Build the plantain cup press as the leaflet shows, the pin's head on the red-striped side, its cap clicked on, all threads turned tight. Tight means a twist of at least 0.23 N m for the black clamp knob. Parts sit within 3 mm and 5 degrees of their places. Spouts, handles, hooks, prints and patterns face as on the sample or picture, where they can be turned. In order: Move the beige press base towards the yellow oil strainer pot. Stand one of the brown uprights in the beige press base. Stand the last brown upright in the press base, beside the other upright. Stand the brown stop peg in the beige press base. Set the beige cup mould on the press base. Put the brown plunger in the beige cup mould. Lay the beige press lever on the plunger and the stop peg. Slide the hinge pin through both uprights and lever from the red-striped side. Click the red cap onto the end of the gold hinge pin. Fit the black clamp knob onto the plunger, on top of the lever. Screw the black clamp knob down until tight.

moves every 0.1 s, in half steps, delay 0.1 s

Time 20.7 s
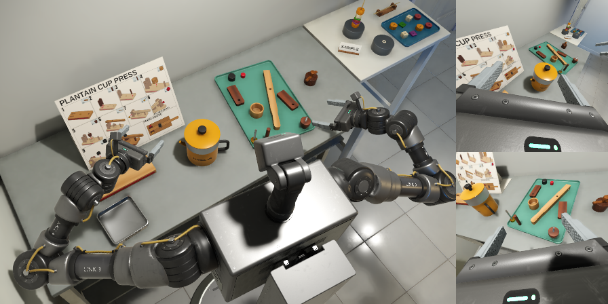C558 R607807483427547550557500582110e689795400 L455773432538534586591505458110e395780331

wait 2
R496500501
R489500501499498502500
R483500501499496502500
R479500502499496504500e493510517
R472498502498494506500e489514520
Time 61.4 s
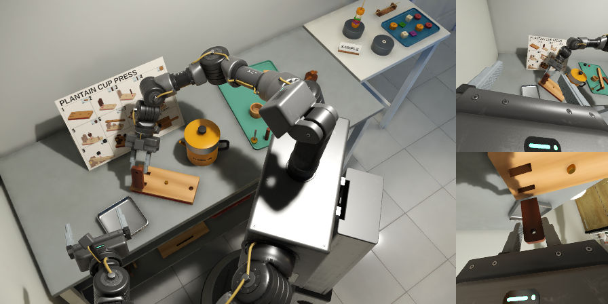C558 R442832431485571431598500478038e511760493 L435743350462535586592505538110e469750237

hold
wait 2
R500500503504500499500
R501498504509500498500
R501498504513500497500
R502498506516500497500
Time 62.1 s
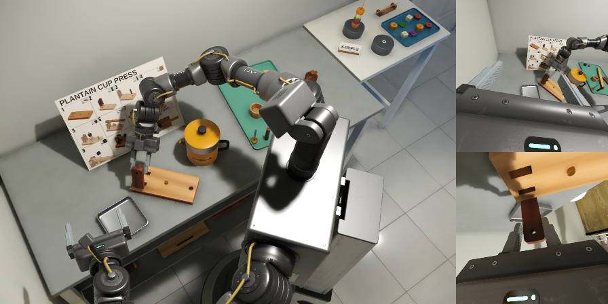C558 R443832432485573433597500478038e510759493 L435743350462535586592505538110e469750237

R501498507517500496500
R501498507517500496500
R501500507516498497500
R501498504512500498500
R501498502507500496500
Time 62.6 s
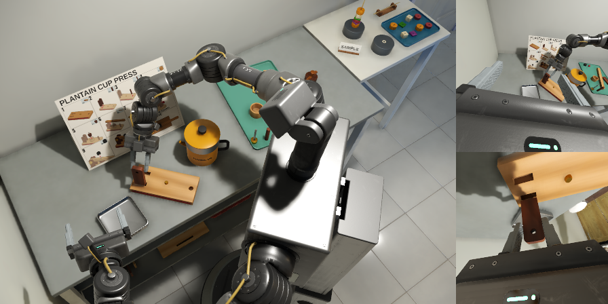C558 R443832434487582445598500478038e507755492 L435743349462535586592505538110e469750237

hold
hold
hold
R501502502
R501504502
R500506500
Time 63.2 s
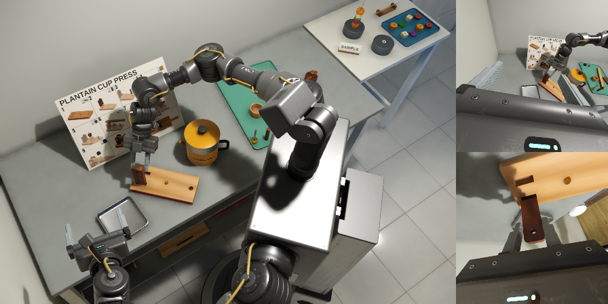C558 R443832434489584447598499478038e506754491 L435743350462535586592505538110e469750237

R500508500
R500510500
R500510500e497498500
R500510500
R500508500
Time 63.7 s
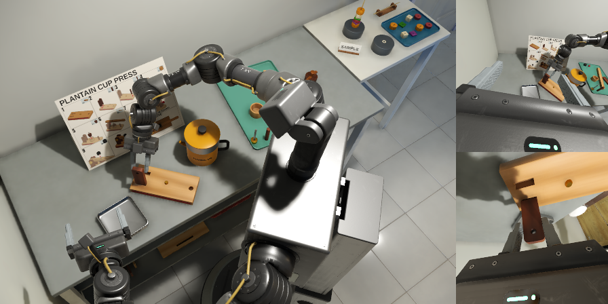C558 R443834434489584447598499478038e505755491 L435743349462534586592505539110e469750237

R500510500
R500514500
R500516500
R500518500
R500520500
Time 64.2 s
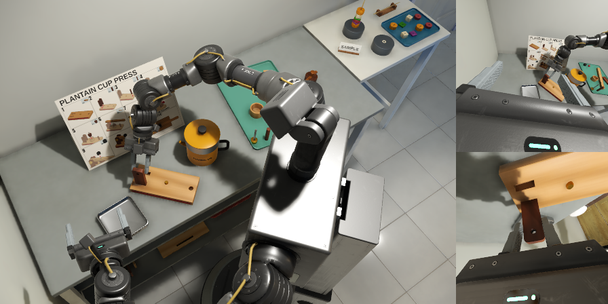C558 R443835434489584447598499478038e505755490 L435743349462534586592505538110e469750237

R500524500
R499526498
R499530498
R499532498
R499536498 L493502501
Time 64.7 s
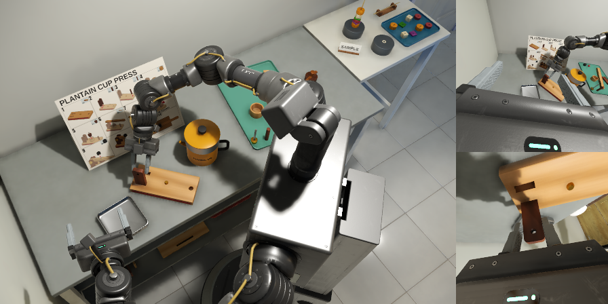C558 R443836434488583446598499478038e505756490 L436743349462534586592505538110e469750237

R499538498
R499540498
R499538498
R499536498
hold
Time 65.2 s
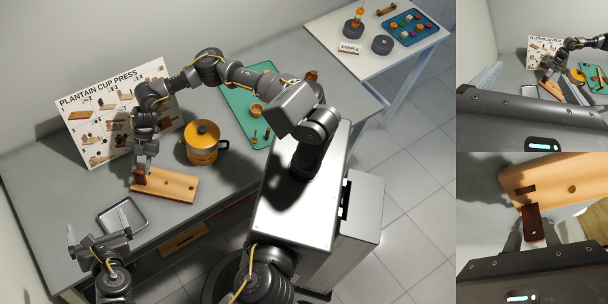C558 R443839434488583446598499478038e505758489 L436743349462534586592505538110e469750237

hold
R500528500
L493502504
hold
R500526500
R500518500
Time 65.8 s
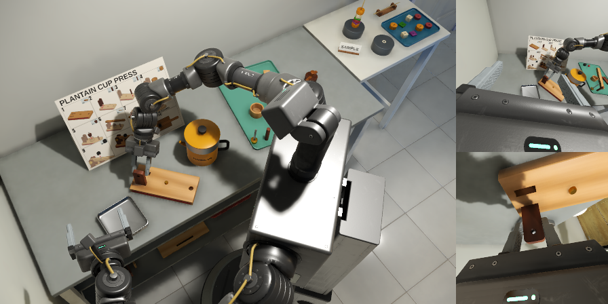C558 R443839434488583446598500478038e505758489 L436743349462534586592505538110e469750237

R500508500
R500504500
R500502500504500499516
hold
hold
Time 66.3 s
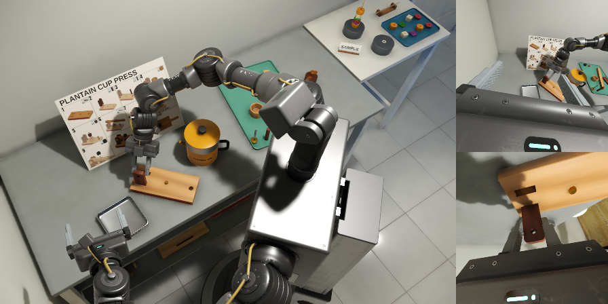C558 R443839434489584447598499478044e505758489 L435743349462535586592505539110e469750237

hold
R500498500
R501494502
R501486504
R501472507
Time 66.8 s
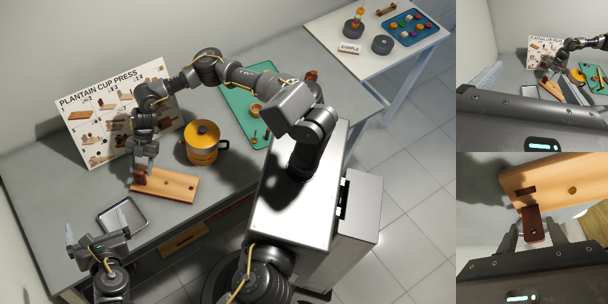C558 R443839434489584448598499478054e505757489 L435743349462534586592505538110e469750237

R502458509
R505446512
R506440516
R509438516
R517436520501500502500
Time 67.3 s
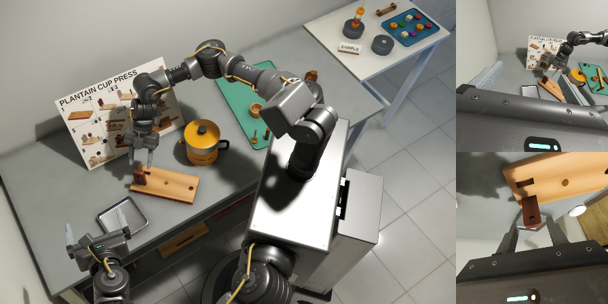C558 R444828437489585448598500478054e507751494 L435743350462534586592505538110e469750237

R532436525505496503500
R547436536510494505500
R566444546514492507500e551454551
R577454553518490509500
R586464558519488510500
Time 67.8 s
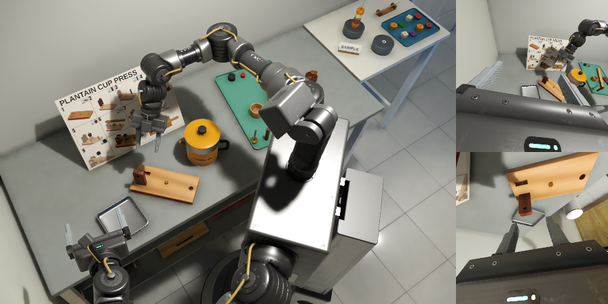C558 R453812445487587453598505481054e516742504 L435743349462534586592505538110e469750237

R590474560521488509506
R593482563521488509500
R592488561521488509500
R592492561521486509500
R593496566522486507500
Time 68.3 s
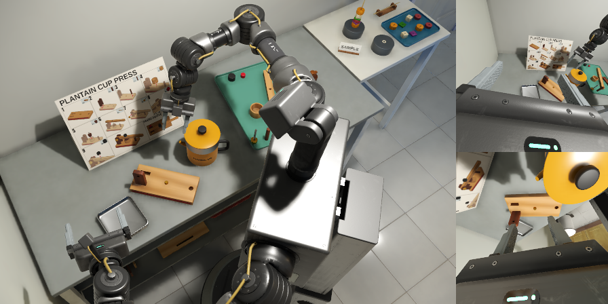C558 R476805460483593468598516493060e538734516 L435743350462534586592505538110e469750237

R590500568522488507500
R585504572521488506500
R582506578522488505500
R577506581522488505500
R574508584521488506500
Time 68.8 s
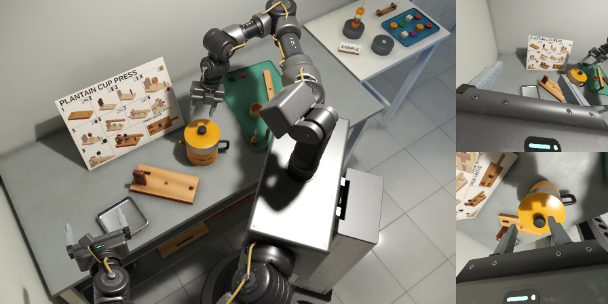C558 R499805479479596485597523508060e563731522 L435743350462534586592505538110e469750237

R577510584520488504500
R579512580521488503500
R583512576521488503500
R585514569520490504500
R591516567520490504500e612478468
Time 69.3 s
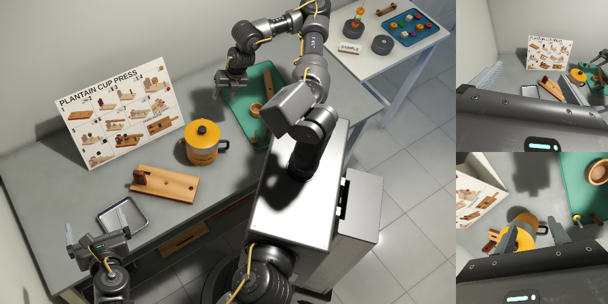C558 R519808499476597500594524523060e591727520 L435743350462535586592505538110e469750237

R593516557521490503500e605480460
R595518550521488503500e606482452
R599520542520488502500
R602524537523488502500
R604528533524488501500
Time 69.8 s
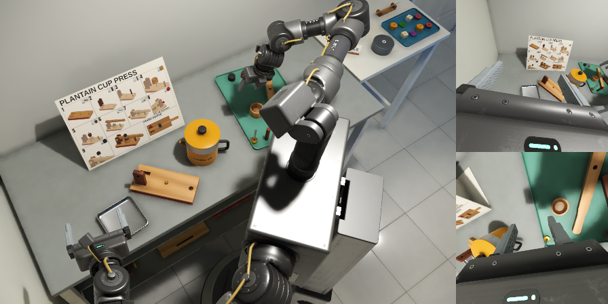C558 R543812514472595515591521537060e618721509 L435743350462534586592505538110e469750237

R602532531525488502500e594504425
R597534533525486502500e590518418
R593540539526486499500e577528421
R590546547526488499500e566538426
R581550552526488499500e552548435 Le500498500
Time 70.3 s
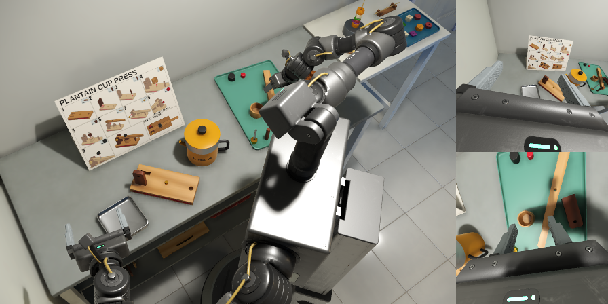C558 R569821523469590532586512550060e641722490 L435743349462534586592505538110e469750237

R571556553523488499500e535554449
R556558547520490499500e520558465 L500502500
R541554539514494498500e509552479
R526546528509496498500
R511532517504498499500
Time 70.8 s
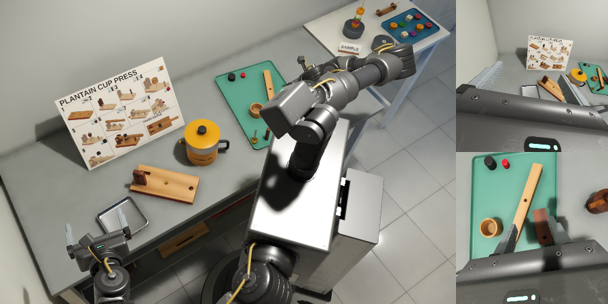C558 R586835535466583545581501559060e649736478 L435743349462534586592505538110e469750237

R504518507
R500508503
hold
hold
hold
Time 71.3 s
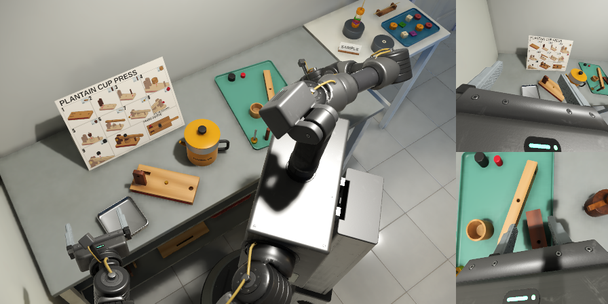C558 R587840538466582546580500559060e649740478 L435743349462535586592505538110e469750237

R500506503
R498516504
R496530508
R493540511
R493544514500502500500e489554493
R495542512e495566478
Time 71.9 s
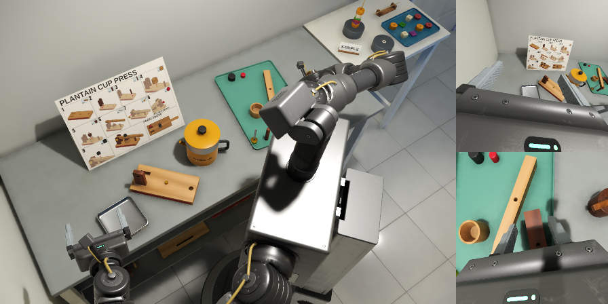C558 R587846539466582546580500559060e647744480 L435743349462535586592505538110e469750237

R495536507e495562475
R495528504e494548481
R497518503e496532485
R498512501e496520493
R498506501
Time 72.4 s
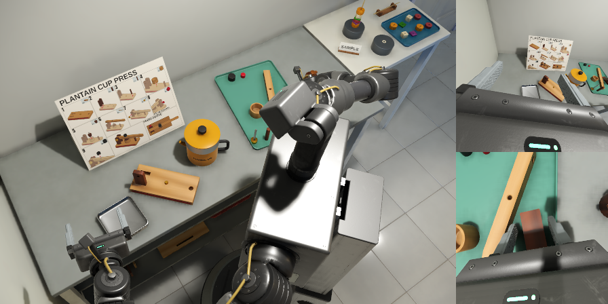C558 R585854541466582546581500559060e645758475 L435743349462535586592505538110e469750237

hold
R500500500
R500500500500500500460
R500500500500500500460
R500500500500500500460
R500500500500500500460
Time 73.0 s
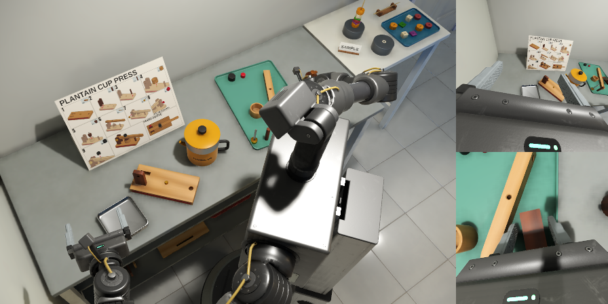C558 R585855542466582546581500559057e645759475 L435743349462535586592505538110e469750237

R500500500500500500460
R500500500500500500490
R500498500500500500490
R500498500500500500490
R500492500
R500484500
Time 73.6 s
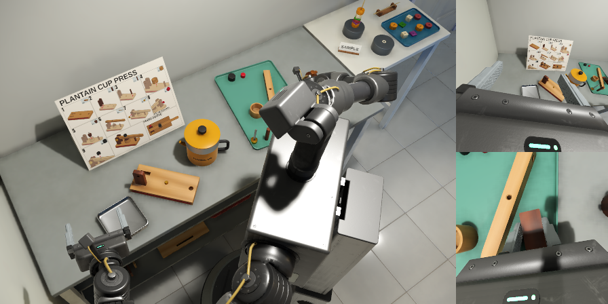C558 R585855542467582546581500559038e645759475 L435743350462535586592505538110e469750237

R500476500
R502472499
R500472500
R500478500
R500486500
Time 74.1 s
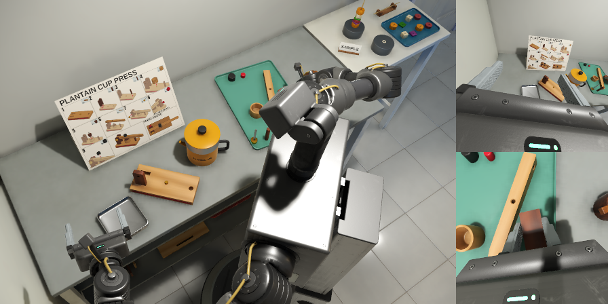C558 R585849542466582546581500559038e647754475 L435743349462534586592505538110e469750237

hold
hold
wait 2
R500492500 L497504505498502501500
R497484500 L492510515496506501500
R495468497 L488522532493510504500
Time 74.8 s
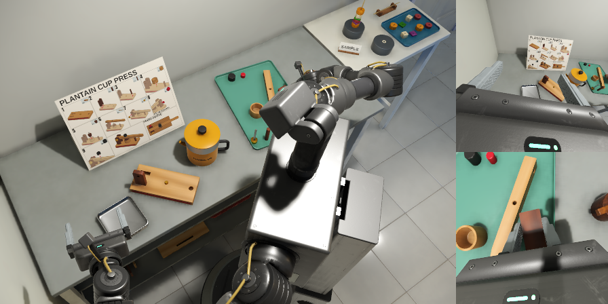C558 R585847541467582546581500559038e647753476 L435744350463535586593506537110e469750238

R491454492e512472495 L483534548488514505460
R483436483496500501500 L492546567487518506460
R474424472491502502500 L506554579485520507460
R462420461486504502500 L525558581488518508460
R450420451483504501500 L539558583488518508469
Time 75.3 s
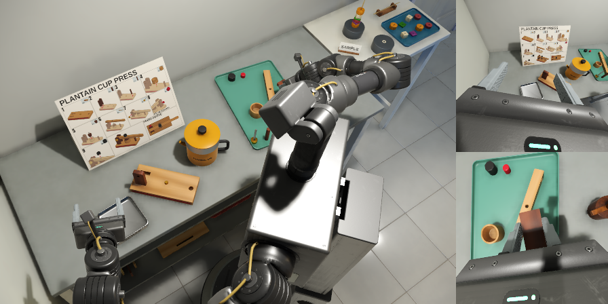C558 R581832537466584543582503558038e650743476 L434755366474543587596514522084e459756252

R441428443479504503500e483436538 L550560581490518506500
R431436438474506504500e468444548 L556560578491518505500
R422444443471508503500e454450563 L561560572493516504500
R415448446470508502500e439456573 L565560568493516504500
R407458453469508500500e424470580 L570562561494516505500
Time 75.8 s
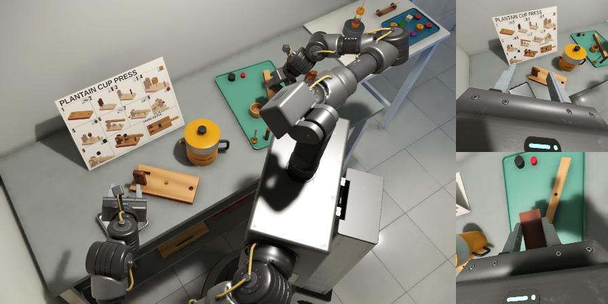C558 R564814522466590527584516551038e644727487 L448770386485549586598520506060e453766272

R401464458469508500500e414484581 L571564555494516505500
R397470456469508500500e410498576 L567566551494516505500
R397474453470508499500 L559566547495514504500
R400478451473508499500 L542558540497512503500
R401482445473508499500 L527550532498508501500
